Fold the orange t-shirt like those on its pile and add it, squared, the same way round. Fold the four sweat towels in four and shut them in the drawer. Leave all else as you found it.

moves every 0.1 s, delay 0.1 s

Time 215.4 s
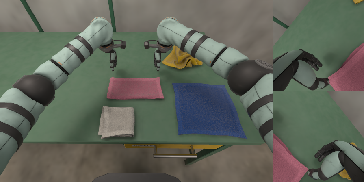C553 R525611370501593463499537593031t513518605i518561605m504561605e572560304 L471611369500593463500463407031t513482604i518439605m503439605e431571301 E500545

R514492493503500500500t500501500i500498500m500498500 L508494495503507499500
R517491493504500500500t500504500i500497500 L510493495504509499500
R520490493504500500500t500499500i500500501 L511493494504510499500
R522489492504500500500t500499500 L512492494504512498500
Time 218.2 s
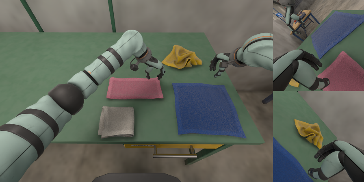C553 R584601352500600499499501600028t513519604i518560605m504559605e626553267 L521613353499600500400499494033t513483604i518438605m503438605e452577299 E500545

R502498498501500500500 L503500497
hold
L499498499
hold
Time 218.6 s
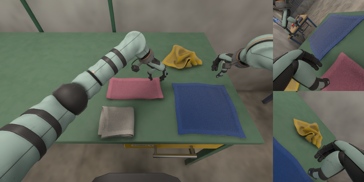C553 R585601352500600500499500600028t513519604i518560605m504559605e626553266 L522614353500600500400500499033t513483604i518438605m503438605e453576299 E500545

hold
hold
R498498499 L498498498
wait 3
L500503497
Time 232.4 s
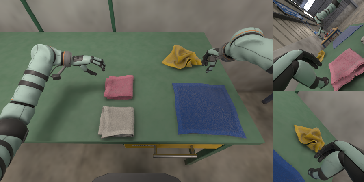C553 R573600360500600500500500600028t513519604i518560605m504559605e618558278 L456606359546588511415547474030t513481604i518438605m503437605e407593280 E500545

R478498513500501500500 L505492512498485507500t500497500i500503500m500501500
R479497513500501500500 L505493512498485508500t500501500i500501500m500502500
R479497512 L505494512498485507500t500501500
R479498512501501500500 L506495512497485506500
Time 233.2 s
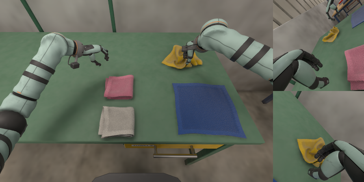C553 R555600372500600500503500600028t513519604i518560605m504559605e602561292 L461603371521596517430527434029t513481604i518440605m504440605e409588285 E500545

R480500511 L508498511495485503500
R480500510 L509499511495485503500
R481501510501501500500 L510498512495484503500
R481501509 L511499511495484503500
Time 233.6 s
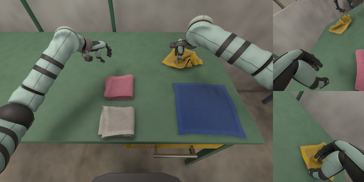C553 R546601377500600499504501600028t513519604i518560605m504559605e593562297 L464602376513598513447518417029t513481604i518440605m504440605e415585290 E500545

R481502509 L510499511496484503500
R481502509 L510500511496484503500
R481502508500501500500 L511500511496485503500
R483502507 L510500509496486503500
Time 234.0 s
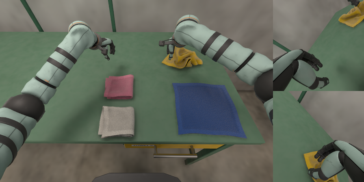C553 R537602382500600500505500600028t513519604i518560605m504559605e583562301 L468603382506600508469509405029t513481604i518440605m504440605e424581296 E500545

R485502506 L509501508496488503500
R488502504 L509500507497489502500
R489501503 L508500505497491502500
R491500503 L506500504498492502500
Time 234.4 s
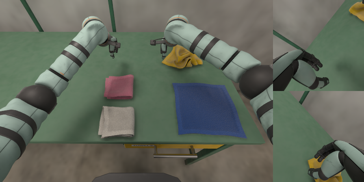C553 R531604384500600499505501600028t513519604i518560605m504559605e576562303 L472604386502600502487502401029t513481604i518440605m504440605e433576299 E500545

R493500502501501500500 L505500503499494501500
R496500500 L503499501499497501500
R498499499
hold
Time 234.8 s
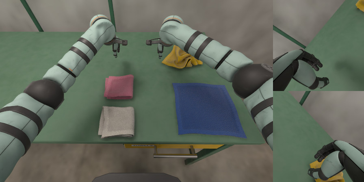C553 R528605386500600500506500600028t513519604i518560605m504559605e574563304 L474605388500600500494500400029t513481604i518440605m504440605e437574300 E500545

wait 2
L500498498
R501498498
hold
R501498498
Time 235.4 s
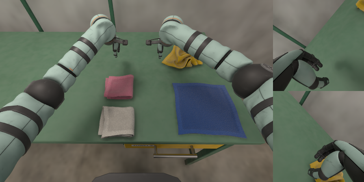C553 R528604386500600500506500600028t513519604i518560605m504559605e574563304 L474605388500600500494500400029t513481604i518440605m504440605e437574300 E500545

hold
hold
hold
B499498500
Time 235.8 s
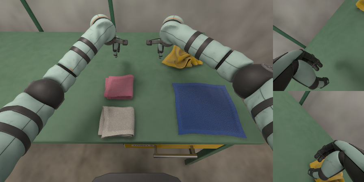C553 R528604386500600500506500600028t513519604i518560605m504559605e574563304 L474605388500600500494500400029t513481604i518440605m504440605e437574300 E500545

B496491500
B491481500
B486472500
B482464500
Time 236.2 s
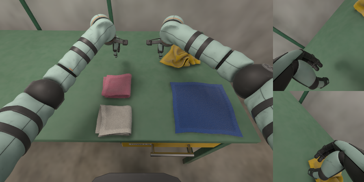C554 R529605385501600500506500600028t513519604i518560605m504559605e577562302 L475605387500600499494499400029t513481604i518440605m504440605e438574299 E500545

B479456500
B476450501
B474446501
B473443500
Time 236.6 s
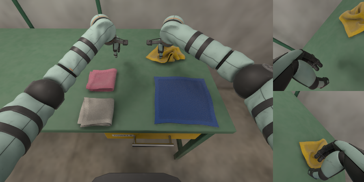C553 R529604385500600500506500600028t513519604i518560605m504559605e575563303 L474605387500600500494500400029t513481604i518440605m504440605e437574300 E500545

B472441500
B472442500
B473444500
B475448500
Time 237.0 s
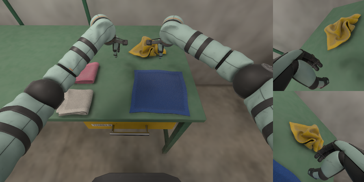C553 R528604386500600500506500600028t513519604i518560605m504559605e574563304 L474605388499600500494500400029t513481604i518440605m504440605e436574301 E500545

B478453501
B481461501
B485468500
B489477500
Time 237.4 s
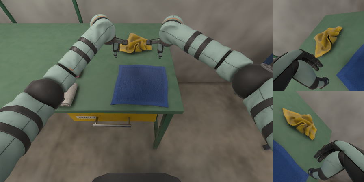C553 R528604386500600500506500600028t513519604i518560605m504559605e573563304 L474605388499600500494500400029t513481604i518440605m504440605e435574301 E500545

B494487500
hold
hold
hold
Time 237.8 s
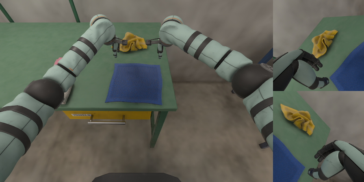C553 R528605386500600500506500600028t513519604i518560605m504559605e573563304 L474605388500600500494500400029t513481604i518440605m504440605e436574301 E500545

hold
hold
hold
hold
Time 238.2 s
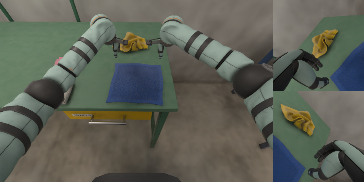C553 R528604386500600500506500600028t513519604i518560605m504559605e574563304 L474605388499600500494500400029t513481604i518440605m504440605e436574300 E500545

hold
R499505500 L499505499
R500511500 L499511500
R500516500 L499516500
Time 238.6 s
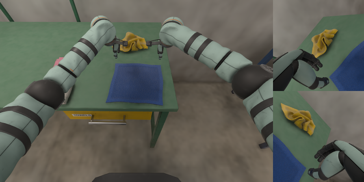C553 R529607386500600500506500600028t513519604i518560605m504559605e574564303 L474608388500600500494500400029t513481604i518440605m504440605e437575300 E500545

R500519500 L499519500
R499520501 L500520500
R499520501 L499520501
R500517500 L499517501
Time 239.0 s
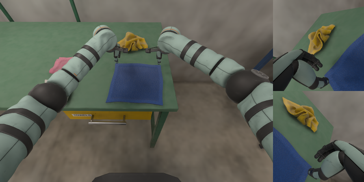C553 R528617387500600500506500600028t513519604i518560605m504559605e571568303 L474617389500600499494499400029t513481604i518440605m504440605e439577299 E500545

R500513500 L499512500
R500506499 L500505498
hold
L500498498
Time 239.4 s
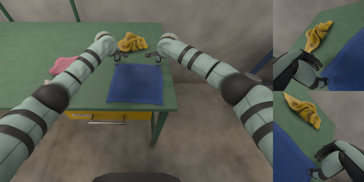C553 R528621387500600500506500600028t513519604i518560605m504559605e570570302 L474621389499600500494500400029t513481604i518440605m504440605e439578299 E500545

hold
R500499499
R500501499 L500501498
R500504498 L500504498
R500506498 L500506498
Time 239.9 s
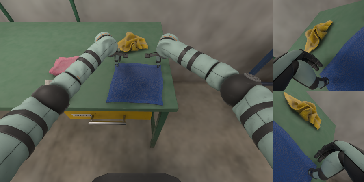C553 R528622387500600500506500600028t513519604i518560605m504559605e569570302 L474622389500600500494500400029t513481604i518440605m504440605e440578299 E500545

R501507498 L500507498
R501506498 L500506498
R500505498 L500505498
R500502498 L500502498
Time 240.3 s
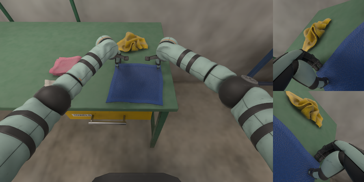C553 R528626387500600500506500600028t513519604i518560605m504559605e568572302 L474626389500600500494500400028t512481604i518440605m504440605e441579299 E500545

hold
L500500498
hold
Rt500502500i500497500m500497500 Lt500498500i500502500m500503500
Rt500504500i500495500m500495500 Lt500495500i500505500m500505500
R500500498i500495500 L500500497
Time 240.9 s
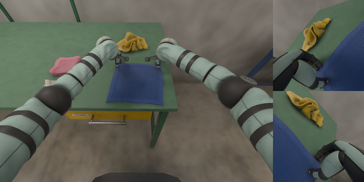C553 R528626388500600500506500600026t513520604i518558605m504558605e568572302 L474626390500600500494500400027t512481604i518441605m504441605e441579299 E500545

R500500497t500504500i500495500m500495500 Li500505500m500505500
Rt500504500i500495500m500495500 L499500497t500496500i500505500m500505500
R500500498t500504500i500495500m500495500 L499500497t500496500i500505500
R500500498t500504500i500494500m500495500 L499500497t500496500i500505500m500505500
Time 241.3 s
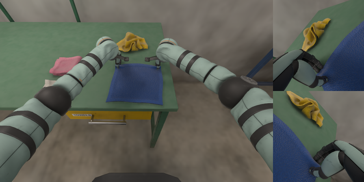C553 R528626387500600500506500600016t512524604i518552606m504552605e569572302 L474626389500600500494500400017t512476604i518447605m504447605e440580299 E500545

R500500497t500504500i500494500m500495500 L499500497500500499500t500495500i500505500m500504500
Rt500504500i500494500m500495500 L499500497t500495500i500506500m500505500
R501500498t501505500i500494500m500495500 L499500497t500495500i500506500m500505500
R501500498t501505500i500494499m500495500 Lt500495500i500507500m500505500
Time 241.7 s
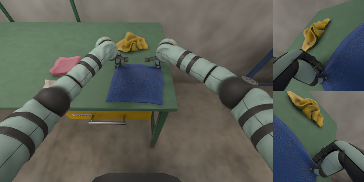C553 R528626387500600500506500600007t512527605i518546606m504546605e569572302 L474626388500600500493500400007t513471605i518452606m504452605e439581298 E500545

R501500497t501505500i500493499m500495500 L500500497t500495500i500507499m500505500
Rt500506499i500494498m500494499 Lt500494500i500508498m500505500
R500500498t500502499i499496499 L499501497t500493500m500506500
R500500497t501515496i498491497m500494497 L499501497t500498499i499503499m500506499
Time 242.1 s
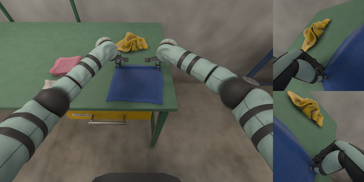C553 R528626386500600500506500600002t513528605i519542605m504543607e570572302 L474626388500600500493500400002t512470606i519456606m503456606e439581298 E500545

Rt503526490i497484493m500491495 Lt501485495i498511496m500506497
Rt504534484i497479489m501488493 Lt503473488i497519491m501510494
Lt504464482i496524487m501512492
L499501498m501512493
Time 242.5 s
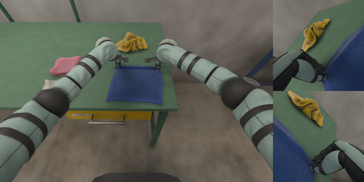C553 R528626386500600500506500600000t513530605i518541605m502541605e570573302 L474626388500600500494500400000t512470606i518458606m503458606e439581298 E500545

Li497522488
hold
hold
R500495497501500500500 L500496497501500500500
R500489494502500500500 L499490494502500500500
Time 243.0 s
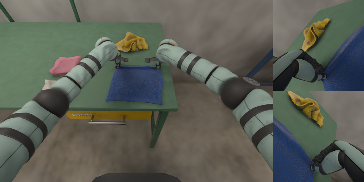C553 R528625385500600501506499600000t513530605i518542605m502540605e571573302 L474625387500600501494501400000t513469606i518458605m505457607e438582297 E500545

R499483491504500500500 L499484490504500500500
R499480487505500499500e515495498 L499480487505500500500
R499481484506500499500 L498481484506500500500
R499482484506500500500 L498483484506500499500
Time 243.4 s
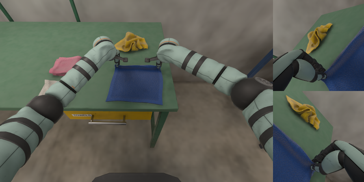C553 R528618381501600508506492599000t513530605i518542605m502540605e579571300 L473618382500600508494508401000t513469606i518458605m505457607e431587294 E500545

R500486486505500500500 L499486486505500499500
R500489489504500500500 L499490489503500500500
R499494493 L500494494502500500500
L500497497
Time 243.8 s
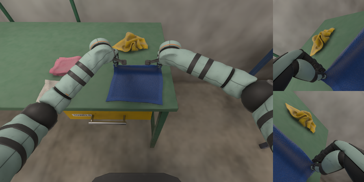C553 R528614376501599514506486599000t513531605i518542605m502540605e584572298 L473614378501599514494514401000t513469606i518458605m505457607e427590291 E500545

hold
hold
R500495496502500499500 L500495496501500500500
R500491492504500499500 L499491493503500500500e493501498
R500488489505500500500 L499488490505500500500e490503496
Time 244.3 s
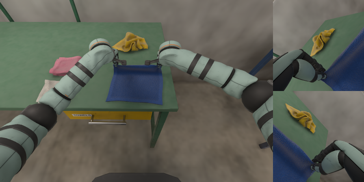C553 R528613375501599516506484598000t513531605i518542605m502540605e585572298 L473613377501599515494515401000t513469606i518458605m505457607e426591290 E500545

R499486486506500500500i497478488 L499487487507500499500
R498486483508500499500 L499486483508500499500
R498487479509500499500 L498486480510500500500
R498489476511500499500 L498488478511500500500
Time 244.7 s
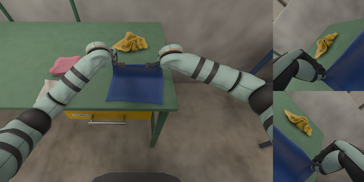C553 R527607369502596527506473596000t513531605i518542605m502540605e590573295 L473607372502596527494527404000t513469606i518458605m505456607e421595285 E500545

R498491475512500499500e510507491 L498491475511500499500
R498495475512500499500e508509491 L498495474512500499500
R498499475512500499500e506514490 L498500475512500499500
R498506475512500499500e504518488 L498506476512500499500
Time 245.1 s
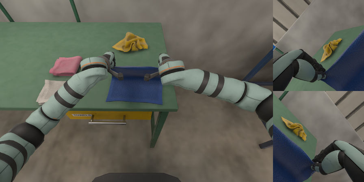C553 R527604359503590544506456590000t513531605i518542606m502540605e594578291 L472604362503590544494544410000t513469606i518458605m505456607e415602276 E500545

R499511477512500499500e503519487 L498511477512500499500
R499515478511500499500e501519487 L498514478511500499500
R498516478511501499500e500519487 L499516479511500500500
R498515478511500499500e499518487 L499516478511500500500
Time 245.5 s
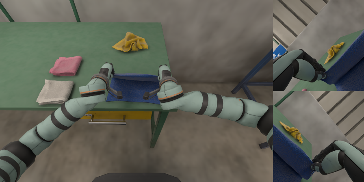C553 R526609350504580559505441580000t513531605i518542606m502540605e596587285 L471609352504581559495559420000t513468605i518458605m505456607e410609263 E500545

R498515478510500499500e500517487 L498515478511500499500
R499514478510500499500e499516488 L498513478510500499500
R499513479509500499500e499515488 L499513479509500499500
R499511481508500500500e498514489 L499511482508500500500
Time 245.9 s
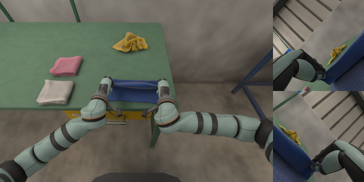C553 R525616341505570571504429570000t513531605i518542606m502540605e596594279 L471616343505570571496571430000t513468605i518458605m505456607e408613251 E500545

R499509484507500500500e498511490 L499509484507500500500
R499508487506500499500e497508492 L499508487506500499500
R499506490504500499500e497506495 L499506491505500500500
R500503494502500500500 L499503495
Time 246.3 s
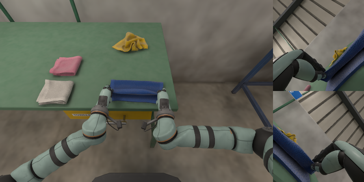C553 R525620335505562578504422562000t513531605i518542606m502540605e595599275 L471620337505563578496578437000t513468605i518458605m505456607e407615244 E500545

hold
L500498499
hold
hold
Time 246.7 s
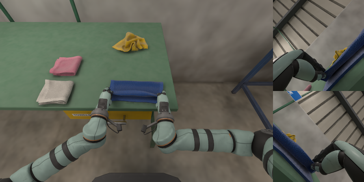C553 R525621334505562578504421562000t513531605i518542606m502540605e595599275 L471621337505562578496579438000t513468605i518458605m505456607e407615244 E500545

hold
Rt503527487i497481490m502493495 Lt503470485i497519490m499511493
Rt501513494i499495497m502502498 Lt501486494i499505497m499500497
Rt500495499i500512500m501514500 Lt500505499i500489501m499489499
Rt499488500i499516500m501517500 Lt500513499i500484500m500484499
Rt500485501i499517500m501516500 Lt501515500i499483500m501484500
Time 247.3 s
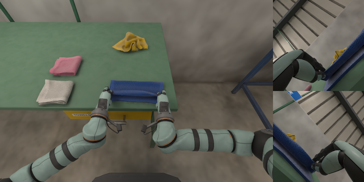C553 R525621334505562578504421562004t513531603i518548606m502547605e595599275 L471621337505562578496579438003t512469604i518453606m503452605e407615244 E500545

Rt500489501i499511499m501511500 L500499499t500512500i499488499m501491500
Rt500495500i500503499m501504500 Lt500504500i500495500m501497500
Rt500499500i500499500
Li500501500
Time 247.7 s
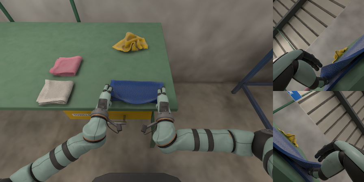C553 R525621334505562578504421562029t513519604i517560605m503560605e595599275 L470621337505562578496579438029t513481604i518440605m504440605e407615244 E500545

Li500501500
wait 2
Li500488500m500489500
Li500485500m500487501
Li500485500m500487501
